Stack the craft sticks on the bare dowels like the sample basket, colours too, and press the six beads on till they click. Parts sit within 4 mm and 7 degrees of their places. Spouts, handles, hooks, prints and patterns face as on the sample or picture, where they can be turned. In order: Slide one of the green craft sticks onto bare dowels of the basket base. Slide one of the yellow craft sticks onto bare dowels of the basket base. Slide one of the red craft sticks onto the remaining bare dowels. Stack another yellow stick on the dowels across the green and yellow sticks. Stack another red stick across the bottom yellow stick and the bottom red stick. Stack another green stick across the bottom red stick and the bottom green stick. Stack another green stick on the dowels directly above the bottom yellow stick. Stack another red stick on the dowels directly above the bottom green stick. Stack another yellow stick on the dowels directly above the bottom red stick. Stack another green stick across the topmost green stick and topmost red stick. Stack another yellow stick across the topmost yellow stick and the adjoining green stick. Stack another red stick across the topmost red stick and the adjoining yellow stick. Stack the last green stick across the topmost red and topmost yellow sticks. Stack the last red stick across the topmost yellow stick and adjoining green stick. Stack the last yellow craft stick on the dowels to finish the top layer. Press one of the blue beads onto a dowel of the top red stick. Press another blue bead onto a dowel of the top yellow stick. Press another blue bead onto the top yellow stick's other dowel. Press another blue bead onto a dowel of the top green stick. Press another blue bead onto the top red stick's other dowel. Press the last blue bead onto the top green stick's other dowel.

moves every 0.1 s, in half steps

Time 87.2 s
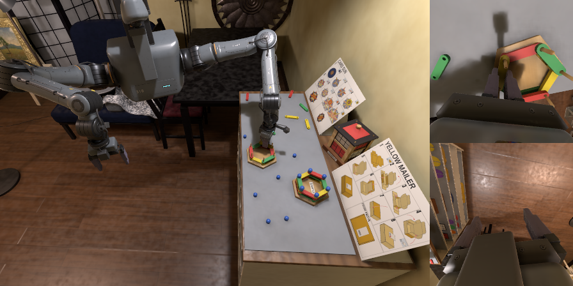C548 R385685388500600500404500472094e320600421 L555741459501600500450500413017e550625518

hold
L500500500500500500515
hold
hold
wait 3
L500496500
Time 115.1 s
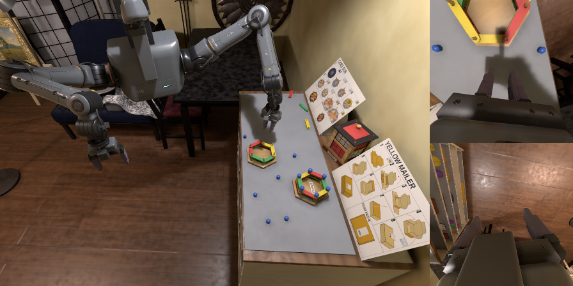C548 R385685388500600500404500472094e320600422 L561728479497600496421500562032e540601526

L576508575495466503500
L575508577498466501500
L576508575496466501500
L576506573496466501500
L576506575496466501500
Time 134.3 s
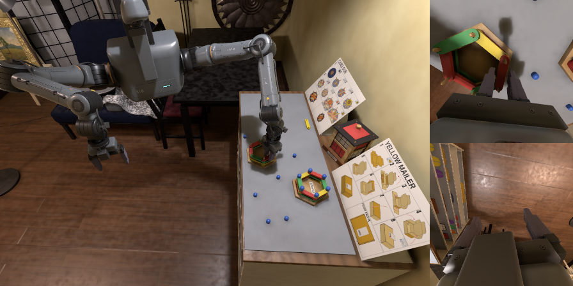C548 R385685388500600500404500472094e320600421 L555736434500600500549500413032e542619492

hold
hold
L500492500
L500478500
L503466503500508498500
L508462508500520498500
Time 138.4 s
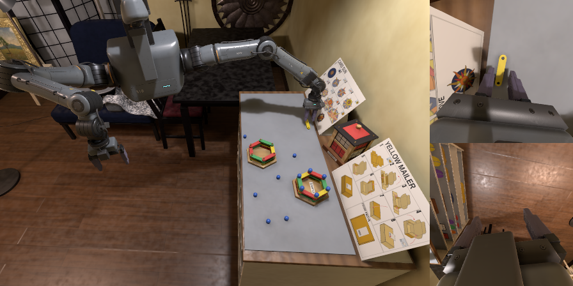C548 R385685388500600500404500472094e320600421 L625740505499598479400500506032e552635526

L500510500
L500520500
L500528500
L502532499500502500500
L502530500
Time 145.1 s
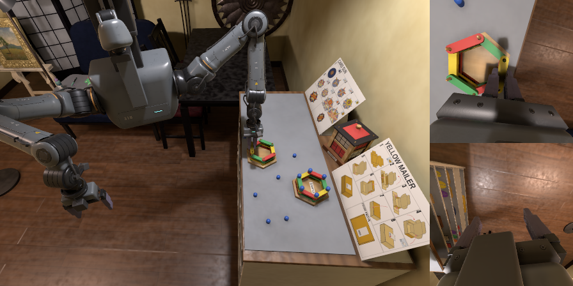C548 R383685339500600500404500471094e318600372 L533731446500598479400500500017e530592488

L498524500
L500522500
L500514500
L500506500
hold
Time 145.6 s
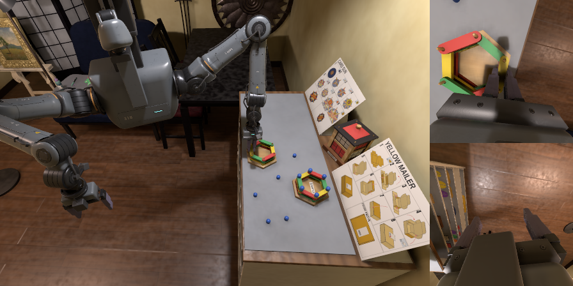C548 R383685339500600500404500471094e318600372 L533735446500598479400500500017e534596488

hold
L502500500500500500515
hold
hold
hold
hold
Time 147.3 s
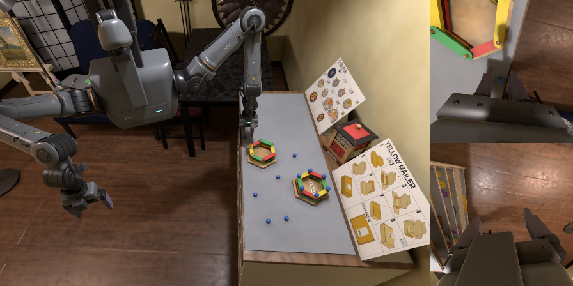C548 R383684339500600500404500471094e318600372 L529734473500600494400500504035e528590492

L490532564510502501500
L494522542506502500500
L497512522
L498506508502500500500
hold
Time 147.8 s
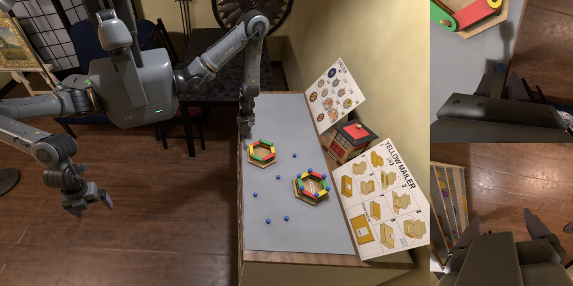C548 R383685339500600500404500471094e318600372 L528740483500600500400500505035e531595493

hold
hold
L500508498
L500520498
L502530499
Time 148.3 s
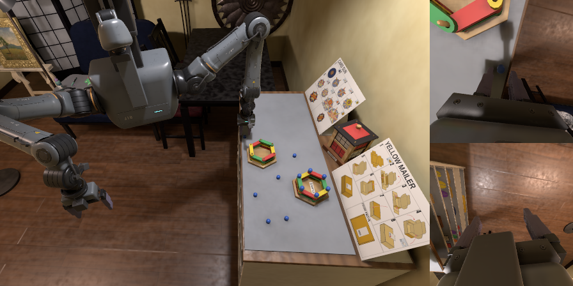C548 R383685339500600500404500471094e318600372 L528742483500600500400500505035e533597493

L502534499
L500528498
L500520500
hold
L500502500
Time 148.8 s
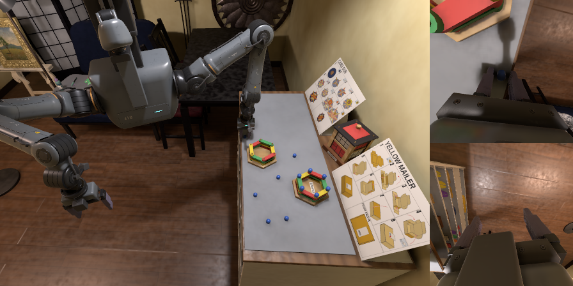C548 R383685339500600500404500471094e318600372 L528748482500600500400500505035e537604493

L500500500500500500465
hold
hold
hold
hold
hold
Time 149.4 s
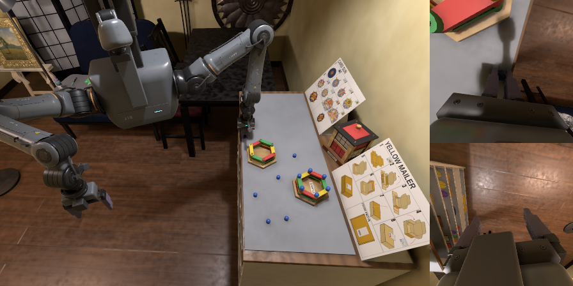C548 R383685339500600500404500471094e318600372 L528748482500600500400500505018e537604494

L500498498
L500484498
L500466498
L506442485
L515424465
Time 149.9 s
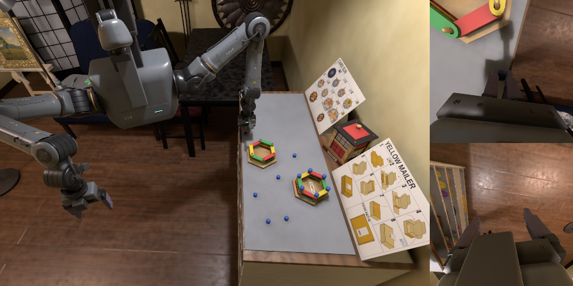C548 R383685339500600500404500471094e318600372 L529739480500600500400500505017e532596492

L525436436
L532458413500500500500
L537470402
L538476398e508502467
L539482396e516510463
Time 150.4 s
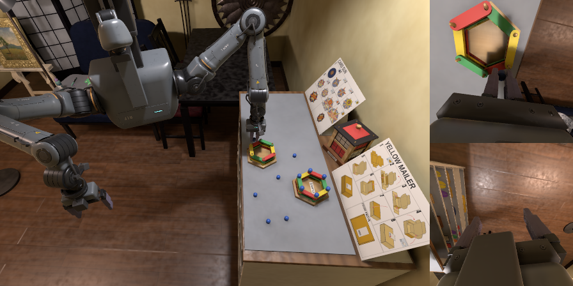C548 R383685339500600500404500471094e318600372 L538728455500600500400500505017e528589486

L539486396e520518462
L538494400e525526459
L536504408e528530455
L526508430
L515506456
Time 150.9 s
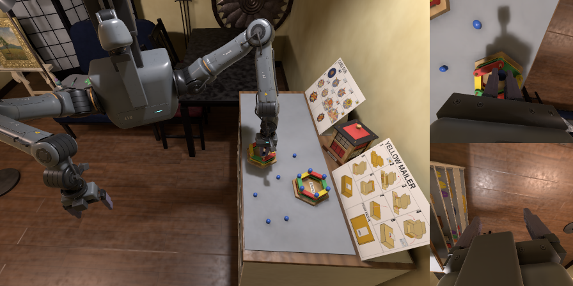C548 R383684339500600500404500471094e318600372 L547728432500600500400500505017e534596474

L507502481
hold
hold
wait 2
L500508500
L500516498
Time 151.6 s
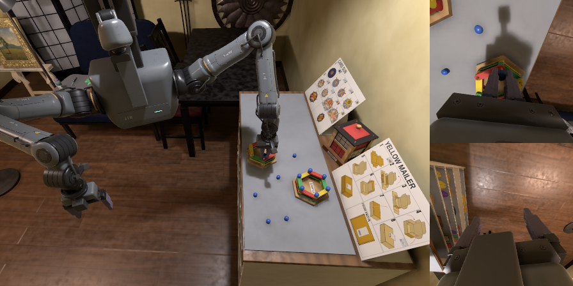C548 R383685339500600500404500471094e318600372 L547728430500600500400500505017e535597473

L500516498
L500514500
L500516500
L500518500
L500518500
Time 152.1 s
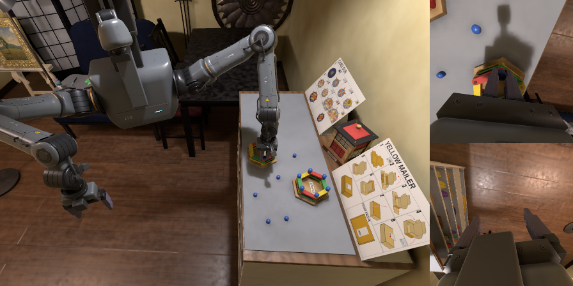C548 R383685339500600500404500471094e318600372 L547733430500600500400500505017e538601472

L500518500
L500522500
L500526502
hold
L500520502
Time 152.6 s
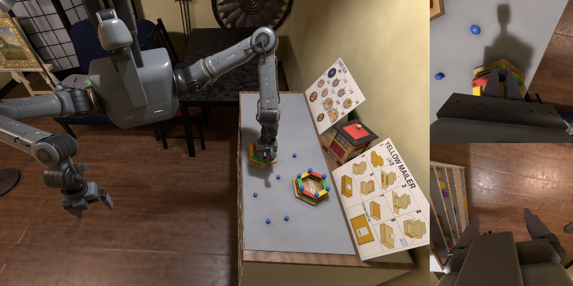C548 R383685339500600500404500471094e318600372 L548734430500600500400500506017e538602471

hold
hold
L500510502
L500502502500500500517
L500500502
hold
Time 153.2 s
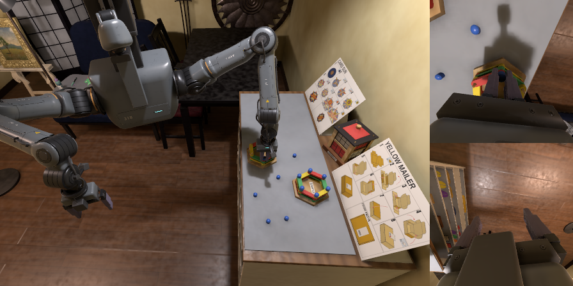C548 R383685339500600500404500471094e318600372 L548734430500600500400500506017e538602471

hold
hold
hold
L500498500
L500486500
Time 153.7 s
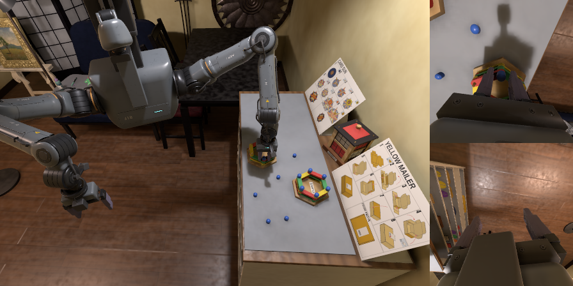C548 R383684339500600500404500471094e318600372 L547734430500600500400500506034e538602471

L503472497
L515460483
L529458466
L544492449e503508464
L553532439e519540441
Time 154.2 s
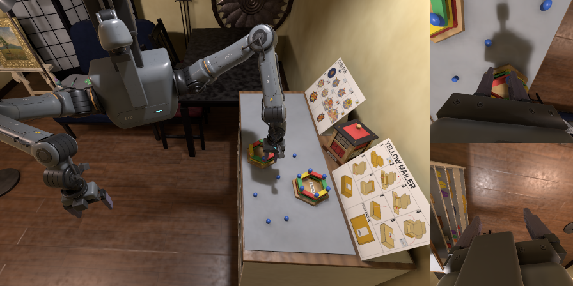C548 R383685339500600500404500471094e318600372 L554727423500600500400500506034e536598469

L553554439e525558436
L546556448e521558441
L532546463e513544456
L518530478e506526475
L509514490e502512490
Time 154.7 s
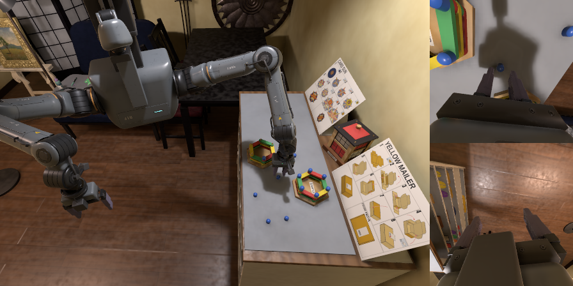C548 R383685339500600500404500471094e318600372 L564740411500600501400500505034e540611455

Le500502498
hold
hold
L500510500
L502520500
L501528502498498500500
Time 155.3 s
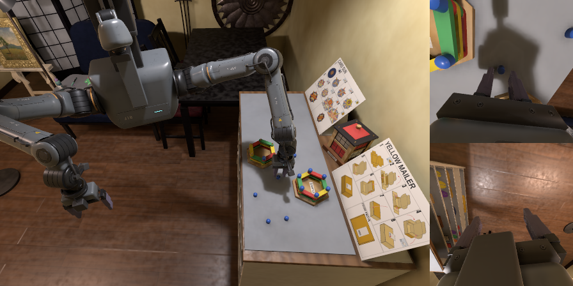C548 R383685339500600500404500471094e318600372 L564742411500600500400500506034e541613453

L501532502
L502528500
L500520498
L500510500
hold
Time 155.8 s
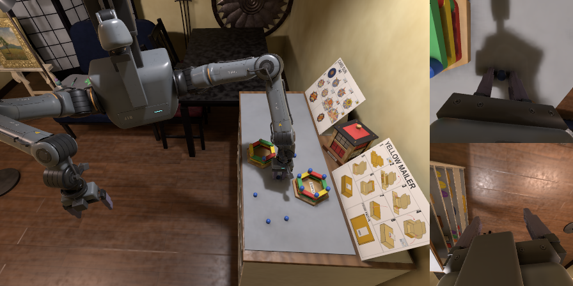C548 R383685339500600500404500471094e318600372 L565748411500600499400500505034e542618452

hold
L500500500500500500466
hold
hold
hold
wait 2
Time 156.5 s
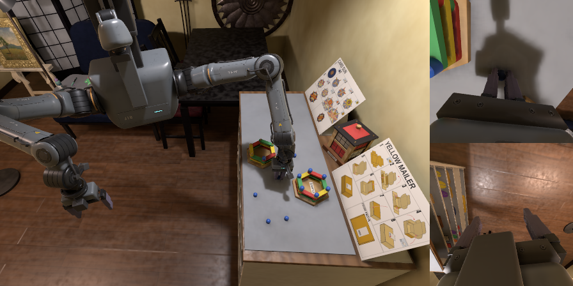C548 R383685339500600500404500471094e318600372 L565748411500600499400500505018e542618452

hold
hold
L500494500
L500482500
L497460503500506500500
L494438509500514500500
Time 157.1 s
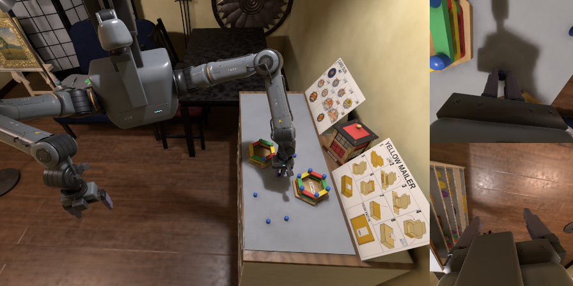C548 R383685339500600500404500471094e318600372 L564742411500600499400500508018e541614454

L484428523500518500500
L470432544502522500500
L458446561502526500500
L449462572502524500500
L443476576502522500500e471452548
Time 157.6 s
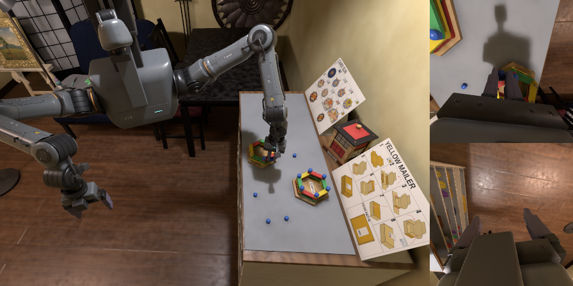C548 R383685339500600500404500471094e318600372 L554727426501600500404501529018e536598468

L443480578502522500500e469456548
L445484579501522502500e477472564
L445494579500522502500e482480563
L443506576500520500500
L447514569502520500500
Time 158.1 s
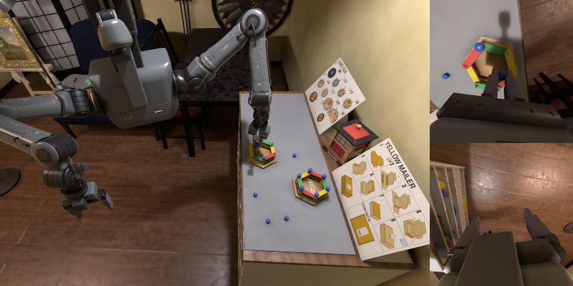C548 R383685339500600500404500471094e318600372 L540725446500600499412500547018e529590483

L459518556502516500500
L474514537500510500500
L486508521500506500500
hold
hold
hold
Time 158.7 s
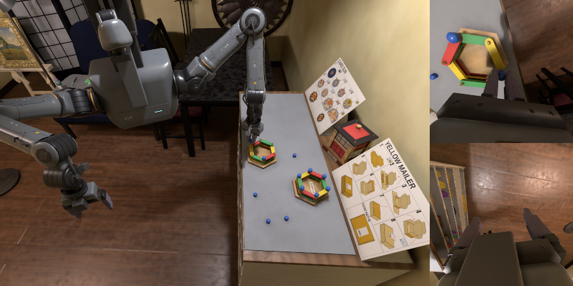C548 R383685339500600500404500471094e318600372 L533728455500600500416500555018e528589486

hold
L502508500
L502516500500498500500
L500516500
L500514500
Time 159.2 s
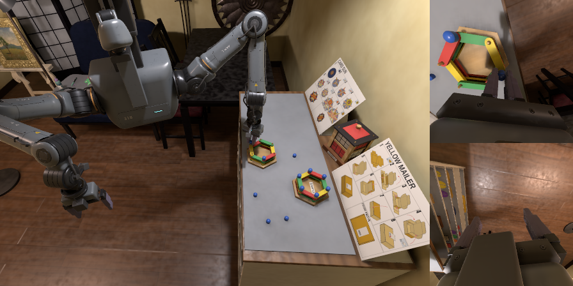C548 R383685339500600500404500471094e318600372 L534730455500600500416500554018e530591485

L500516500
L500518500
L500518500
L500518500
L500522500
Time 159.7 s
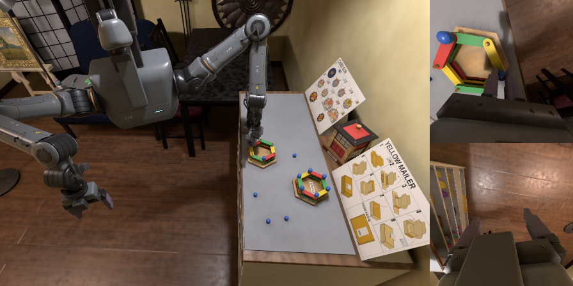C548 R383685339500600500404500471094e318600372 L534734455500600500416500554018e533595485

L500526500
hold
L500520500
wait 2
L500510500
L500502500500500500516
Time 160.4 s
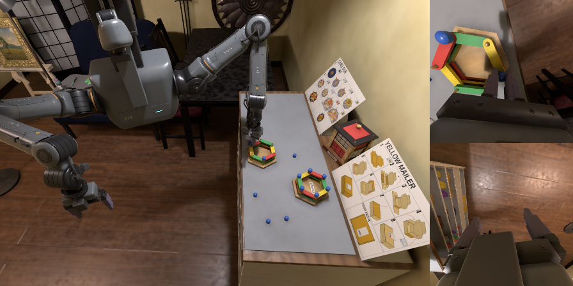C548 R383685339500600500404500471094e318600372 L534734455500600500416500554018e533595485

L500500500
hold
hold
L500498500
L500486500
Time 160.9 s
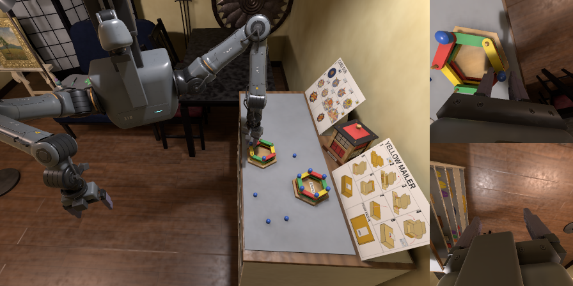C548 R383684339500600500404500471094e318600372 L534734455500600500416500554034e533595485

L504472499
L519454497
L539444493e468468529
L566466490e492496525
L588498487
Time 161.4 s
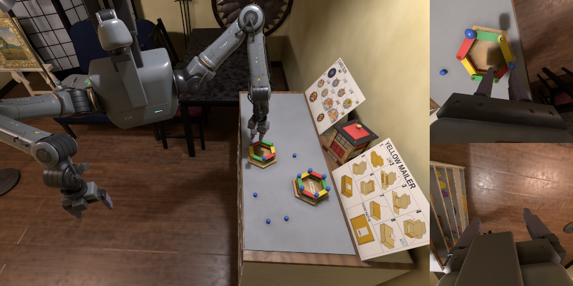C548 R383685339500600500404500471094e318600372 L542724454500600500416500554034e527589489

L599516486
L599518484
L599518484
L601520484
L599522486
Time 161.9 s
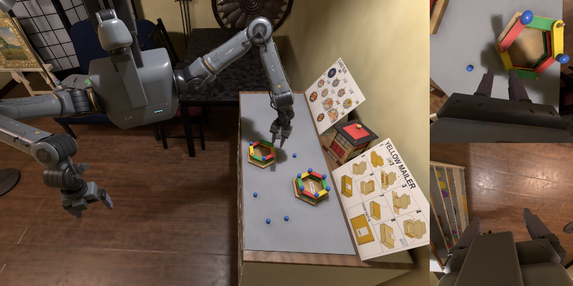C548 R383685339500600500404500471094e318600372 L570729449499600500416499554034e536600485

L595528485
L586538487
L573544490
L551538492
L530526495
